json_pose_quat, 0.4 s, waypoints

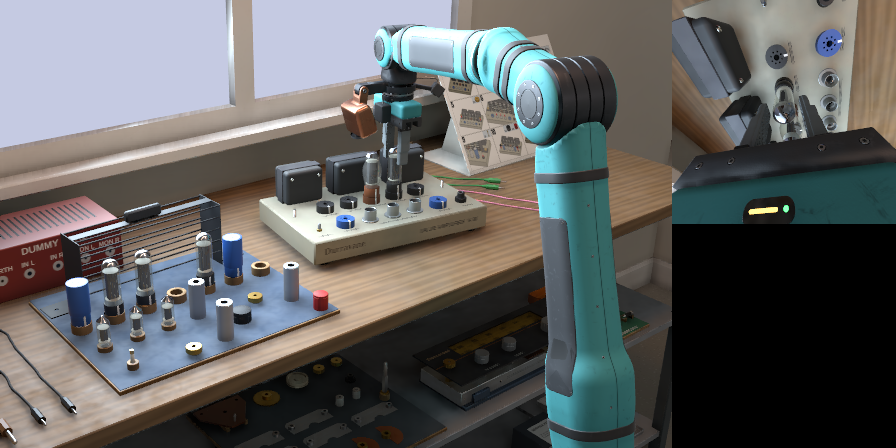R 700 -344 148, 1 0 -100, -93 36 -1, 42. Camera -352 1100 762, 59 -70 -40, -76 -64 1
{"arm": {"position": [0.700, -0.344, 0.148], "rotation": [0.002, -0.565, 0.825, -0.003], "gripper": 0.042}}

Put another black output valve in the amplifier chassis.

{"arm": {"position": [0.704, -0.304, 0.203], "rotation": [0.001, -0.571, 0.821, 0.000]}}
